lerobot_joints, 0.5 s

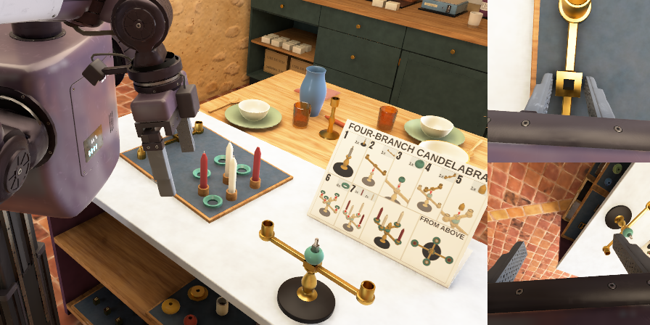R joints 169 40 -111 137 -67 52 -171, 298 -114 495, 20 0 -98, 0 100 0, 110. L joints 123 126 -139 49 -43 4 -107, 69 796 29, 21 27 -94, 78 -62 0, 40. Torso joints 835. Base. Camera 446 -691 866, -8 85 -52, 99 13 6
{"right_j1.pos": 169.2, "right_j2.pos": 39.5, "right_j3.pos": -110.6, "right_j4.pos": 137.4, "right_j5.pos": -66.7, "right_j6.pos": 52.4, "right_j7.pos": -170.6, "right_grip.pos": 100, "left_j1.pos": 123.2, "left_j2.pos": 126.2, "left_j3.pos": -138.9, "left_j4.pos": 49.3, "left_j5.pos": -42.9, "left_j6.pos": 4.4, "left_j7.pos": -106.9, "left_grip.pos": 36, "t1.pos": 835.5, "forward.pos": 0.0, "left.pos": 0.0, "turn_left.pos": 0.0}

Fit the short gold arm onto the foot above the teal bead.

{"right_j1.pos": 169.3, "right_j2.pos": 39.8, "right_j3.pos": -110.7, "right_j4.pos": 137.6, "right_j5.pos": -66.8, "right_j6.pos": 52.4, "right_j7.pos": -170.7, "right_grip.pos": 100, "left_j1.pos": 121.2, "left_j2.pos": 126.3, "left_j3.pos": -136.9, "left_j4.pos": 50.8, "left_j5.pos": -43.8, "left_j6.pos": 4.7, "left_j7.pos": -106.3, "left_grip.pos": 0, "t1.pos": 835.6, "forward.pos": 0.0, "left.pos": 0.0, "turn_left.pos": 0.0}
